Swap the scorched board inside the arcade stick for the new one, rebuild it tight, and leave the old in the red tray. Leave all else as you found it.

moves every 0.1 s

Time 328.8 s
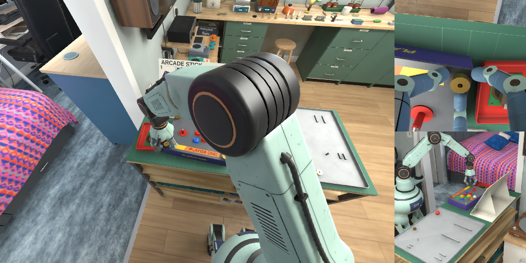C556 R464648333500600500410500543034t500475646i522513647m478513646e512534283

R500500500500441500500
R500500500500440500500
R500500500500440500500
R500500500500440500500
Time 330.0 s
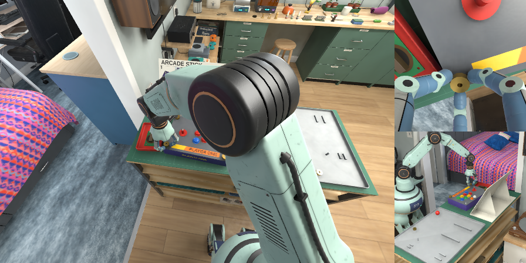C556 R464648333500600500549500413025t500480647i517510647m481510647e512534283

R500500500500498500500t500502499i498499499m502499499
Rt500506497i493496496m507496497
R500500500500505500500t500510495i489493494m510494495
R500499499500525500500
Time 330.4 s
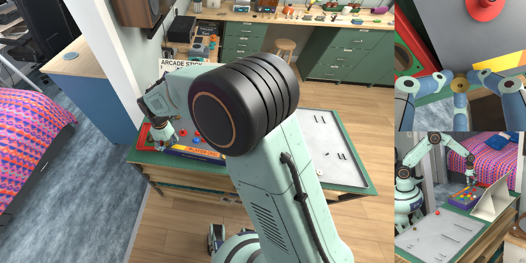C556 R464648333500600500549500413021t500481646i516509646m484509646e512534283

R500499499500547500500t500509496m510494495
R500499500500558500500t500510496i488495495
R500499500500559500500t500511496i486494494m511492494
R500499500500560500500t500512495i485494493m512491493
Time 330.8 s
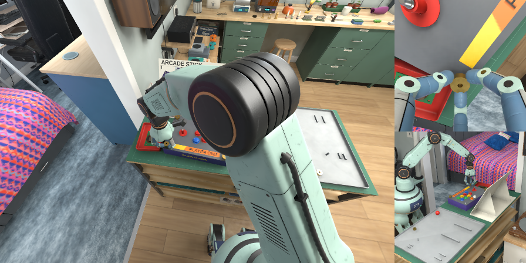C556 R464648333500600500473500404020t500482646i516508646m485509646e512534283

R500499499500560500500t500512494i484493491m513490492
R499499500500560500500
R499499500499560500500
R500499500500560500500
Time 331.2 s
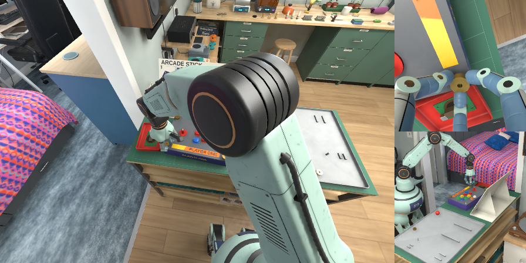C556 R464648333500600500408500461019t500482646i515508646m484509646e512534283

R500499500500560500500
R500499500500560501500
R500499500500560500500
R500499500500560500500
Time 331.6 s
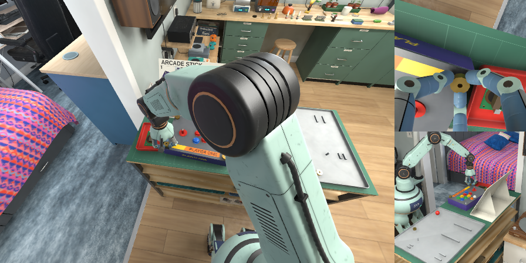C556 R464649333500600500412500548019t500482646i515508646m484509646e511534283

R500499500500560500500
R501499500500560500500
R500499500500560500500
R500499500500560500500
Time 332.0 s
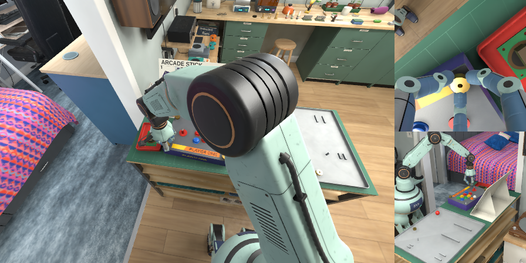C556 R464649333501600500483500599019t500482646i515508646m484509646e511534283

R501499500500559500500
R501499500500560500500
R501499499500560500500
R501499499500560500500i484494492m513490492
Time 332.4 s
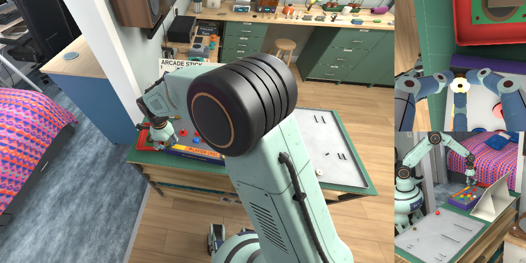C556 R464649333501600500566499575019t500482646i515508646m485509646e512534283

R500499499500559500500t500509496i488495494m510492494
R500499499500560500500t500503499i496498499m503497499
R500499499500553500500t500499500i501500500m499500500
R500499499500511500500t500497500i502501500m497501500
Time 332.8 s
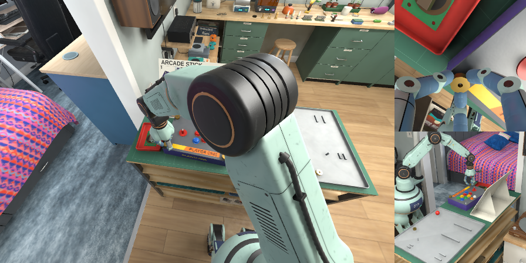C556 R464649333500600500600500500022t500481646i517508647m484510646e511534283

R500500499500465500500t500495500i503503500m495502500
R500500500500444500500t500494500i504504500m495503500
R500500500500440500500t500496500i504503500
R500500500500440500500
